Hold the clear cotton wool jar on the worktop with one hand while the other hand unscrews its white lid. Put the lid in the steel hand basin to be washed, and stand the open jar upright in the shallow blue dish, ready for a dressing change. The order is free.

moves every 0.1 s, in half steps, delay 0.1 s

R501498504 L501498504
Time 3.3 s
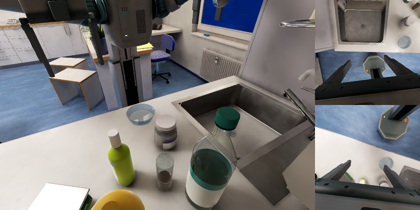C536 R440545354500600500581500559128e360491381 L550524421500600500420500441128e588470496

R503498503501502498500 L499500504
R506502502500508494500 L498500501500502500500
R513506500500516485500 L494504500500504500500
R520512498502526478500 L490508497500506500497
R529518494505536468500 L485512495500510500500
R536522492509544463500 L481516492500512500500
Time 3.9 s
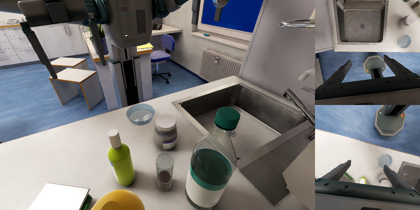C536 R442546354508600501585493552128e358493382 L549525420500600500418500442125e588470495

R538524491512550460500 L476520491500514500500
R538522491514550460500 L472526488498516499495
R538522493516550461500 L467530486498520499500
R540522493518550460500 L463534483499524502496
R540524493522548461500 L461534482499524502500
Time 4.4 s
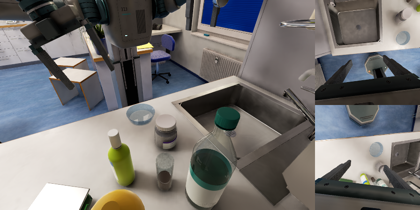C536 R450552351537593502592464516128e349502385 L543530417501600500412501452120e586473490

R540524491524548461497 L462536480500524500500
R538524491525546464500 L460536480500524500500
R538524491527546464500e479522515 L460536480500526500494e478518462
R538526493529544465500e484516512 L460536482498526499500
R538526493529542465500e487520509 L460536482498526499500
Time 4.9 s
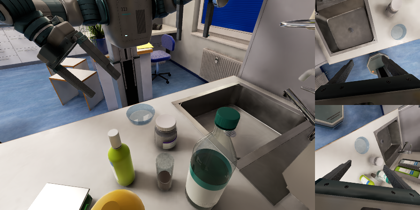C536 R459558349562578500575440473125e342509389 L534538412500600501405500470110e582478481

R538526493531540466500e493524504 L460536482499526502500
R538528493533540466500e498524501 L460536480499524502494
R538530493534538469500e503518497 L460538480500524500500
R536530492534538469497 L460538480498526499500
R535530494534536470500 L460536482498526499500
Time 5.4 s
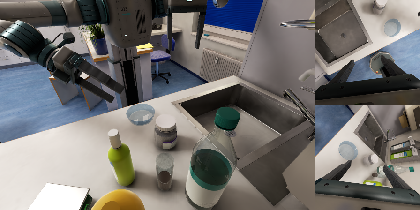C536 R468565347580560495544436437125e340513391 L525547406500600500401500490104e578482473

R535532494536534471500 L460536482499526502494
R537532494536534471500 L460536482500524500500
R539532495535532473500 L460536480500524500500
R539534497535532473500 L460536480498524499500
R537534496535532475500 L460536480498524501495
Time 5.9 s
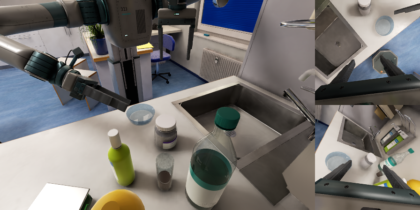C536 R476573344589544487510452413122e343518389 L516556401500600501401500510098e571488465

R535536496534532477497 L461534482499524502500
R535536496532530476500 L465530483500522500500
R534538498532530478500 L469528486500520500500
R534540498530530478500 L472524488498518499497
R534536500527528479500 L478520491498514499500
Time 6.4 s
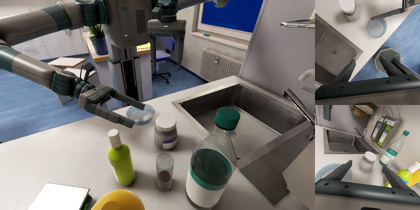C536 R484582343591532475481478404119e348529386 L507564396500600501404500528093e565494459

R531534501524526482500 L483514493498510499500
R523526501517520486500 L487510496499508502500
R516518501511514491500 L492506498
R510510501506508495500 L496504501500504500500
hold
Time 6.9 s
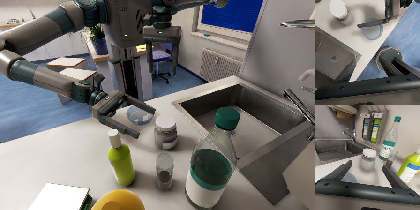C536 R490590342589526464463499407119e353540385 L503567394500600500407500536090e562497456

hold
hold
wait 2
R501496504 L501496504
R503494505 L502494507
hold
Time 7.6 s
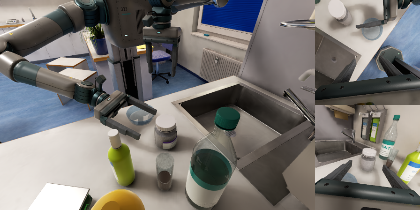C536 R491590342589526462461500408119e354540384 L503568394500600500407500537090e562497456

R501494504
hold
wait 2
R509500498500500500497
R519502493500500500494
R538508486
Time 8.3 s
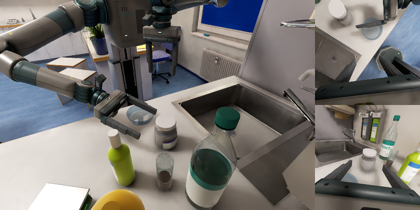C536 R491590342589526462461500408119e354540384 L503567394500600500407500537090e562497456

R552512478500500500495
R562514473
R566512470500500500495
R562508475
R554504479500500500497
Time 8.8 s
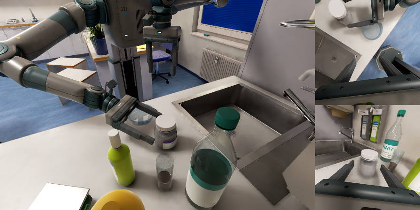C536 R502593337589526463461500408103e365544379 L503567394500600500407500537090e562497456

R542500485
R530498490
R516496494
R509496498498502499492
R504498499
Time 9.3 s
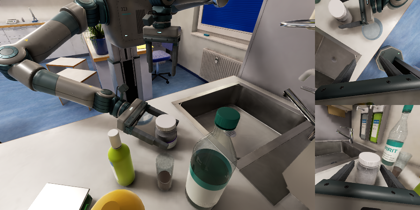C536 R512594333589526463462500408100e374546376 L503567394500600500407500537090e562496456

R504498499499500502492
hold
R501496502500500500492
R501498504
R501498504500500500492
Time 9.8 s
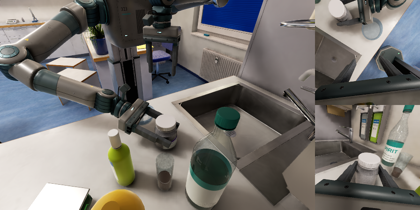C536 R512594332589526463461500408076e375545376 L503567394500600500407500537090e562496456

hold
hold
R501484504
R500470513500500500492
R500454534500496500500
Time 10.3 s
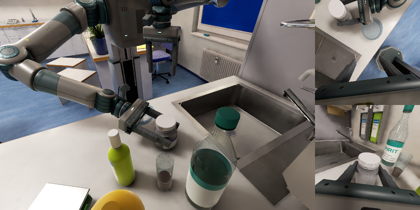C536 R512594332589526463461500408074e375545376 L503567394500600500407500537090e562497456

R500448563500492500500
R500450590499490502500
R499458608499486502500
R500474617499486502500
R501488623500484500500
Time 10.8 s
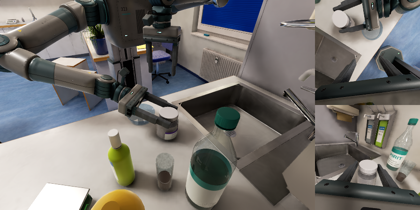C536 R512584346591527467466499406075e371536375 L503567394500600500407500537090e562496456

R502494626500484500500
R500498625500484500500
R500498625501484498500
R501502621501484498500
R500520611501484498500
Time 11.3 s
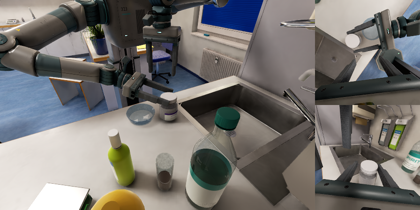C536 R512582374594527478477499403077e369536375 L503567394500600500407500537090e562497456

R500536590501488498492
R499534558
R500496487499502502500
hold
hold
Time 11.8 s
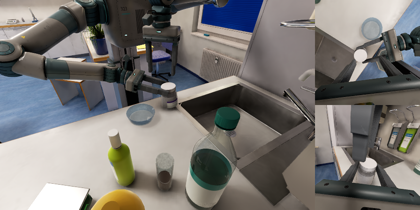C536 R511584390596524484484499401066e370542377 L503567395500600500407500537090e562497456

R500500492499502502500
R498500499499502502492
R499500502499502502533
hold
R502498501
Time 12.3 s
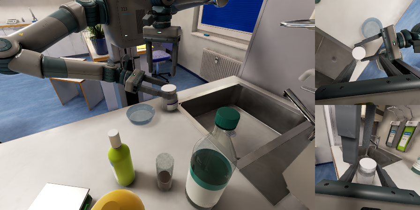C536 R511584386595526483483499402085e370539376 L503567394500600500407500537090e562497456

hold
hold
R504504501
R510510501
R519522499
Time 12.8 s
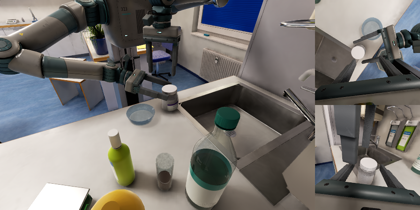C536 R511584385595526483482499402098e370539376 L503567394500600500407500537090e562497456

R526530497
R530536498500498500500
R528536498
R521528500
R515518500
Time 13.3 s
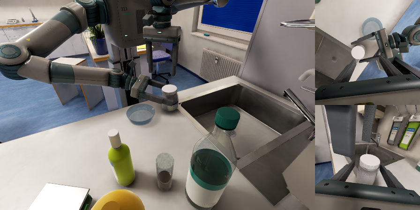C536 R517591385595526484483500401098e375545375 L503567394500600500407500537090e562497456

R510508501
R508502500500500500492
hold
R504498501500500500492
R503498503
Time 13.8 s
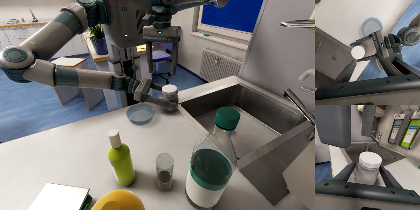C536 R519594384595526484483500401090e378547375 L503567394500600500407500537090e562497456

R503498503500500500492
hold
R501498502500500500492
hold
R499494504500500500492
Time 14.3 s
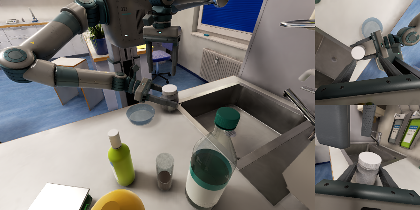C536 R520594384595526484483500401075e378547375 L503567394500600500407500537090e562497456

R496486507
R490478514499500502500
R474480530500498506500
R460488544502498509500
R459496546502496509500
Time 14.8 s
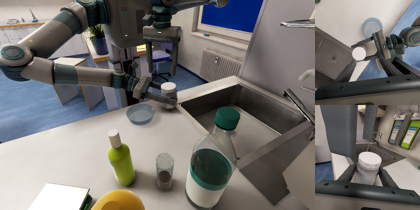C536 R518592386595528484483500401075e377544375 L503567394500600500407500537090e562497456

R468500538
R481498521
hold
hold
R501498502
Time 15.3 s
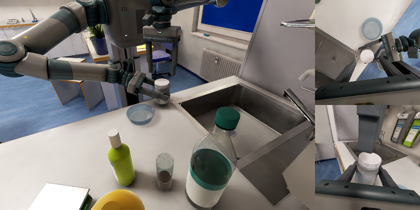C536 R511591393594531486485500401075e373542376 L503567394500600500407500537090e562497456

hold
R501500502 L501500504
R501506502 L499510502
R499512504 L499522502500500500497
R499516504 L500542500
R499516502 L500554500500500500496
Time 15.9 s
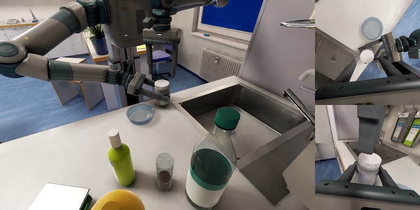C536 R511593393594531486485500401075e373543376 L503570394500600500407500537087e562498456

R501510502 L500556500
L499548502
L499538502
L499528504
L499516502
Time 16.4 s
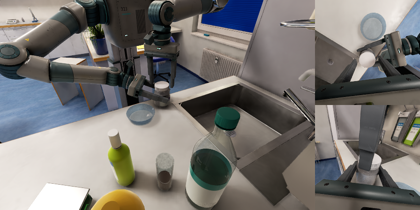C536 R511595393594531486485499401075e373544376 L503581394500600501407500537084e562505454

L501508502498500499492
L501504502
L501502502500500500492
L501502502500500500492
hold
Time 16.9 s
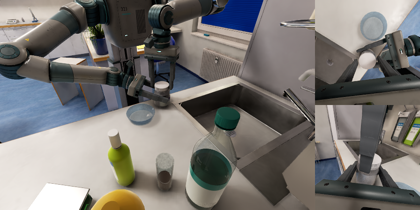C536 R511595393594531486485499401075e373544376 L503584394500600500407500537076e562506454

L499498502500500500492
L499498504500500500492
hold
L499498504499500502492
hold
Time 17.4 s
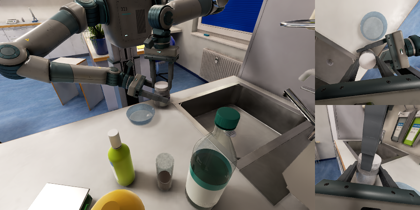C536 R511595393594531486485499401075e373544376 L503584394501600500407501537063e562507454

L501498504500502500492
hold
hold
L499498502500486500500
L499498502499468502500
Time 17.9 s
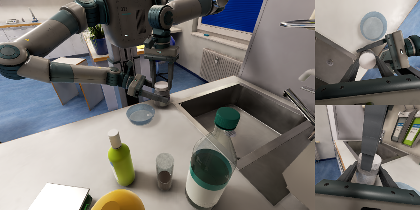C536 R511595393594531485485499401075e373544376 L503584394501600500407501537063e562506454

L499498502499436502500
L501498502499406502500
L499498502499382502500e496488499
L499496502499372502500
L499496502499368502500
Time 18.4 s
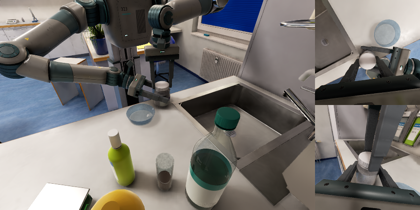C536 R511595393594532486486499401075e373543376 L503584394501600500403501477063e561505454

L499496502499368502500
L499496504498368501500
L499496504498368501500
L499496504497368503500
L499496502497368503500e499484502
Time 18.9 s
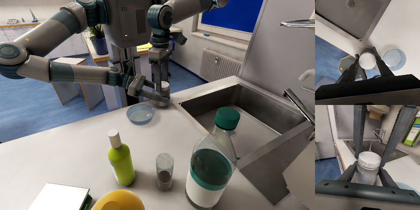C536 R511595393594532486486499401074e373544376 L503584394502600501460502408063e560502454

L499496502497366503500
L499496502498368501500
L499496502496368501500
L499496502496368501500
L499496502496368501500
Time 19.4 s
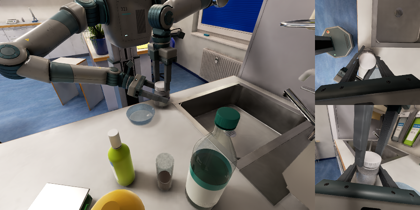C536 R511595392594531486485498401074e373544376 L503583394501600502567501425063e559498454

L499496502496368499500
L499496502496368499500e491474502
L499496502496368499500
L499496502496368499500
L499496502497368497500
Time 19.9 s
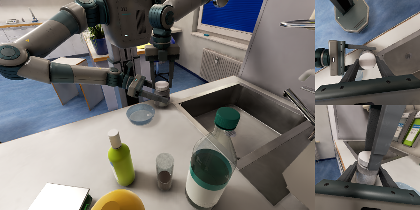C536 R511595392594531486485498401074e372545376 L503583394500600502598500519063e558493454

L501496502497368497500
L501496502497368497500
L501494502499374498500
L501490502499384498500e479466500
L501488502499410498500
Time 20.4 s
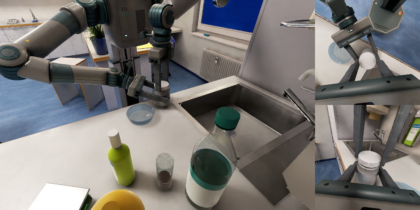C536 R511595393594530486485500401074e372545377 L503583394499600501536499593063e556487455

L501488502499438498500
L499492502500468500500
hold
hold
hold
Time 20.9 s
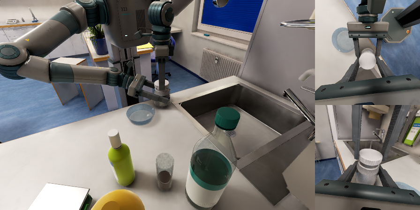C536 R511595393594531486485500401074e373544376 L503581393500600500500500600063e553482455

L501486504
L503472505
L513460506
L527460508500504500500
R501488502 L557474513500510500500
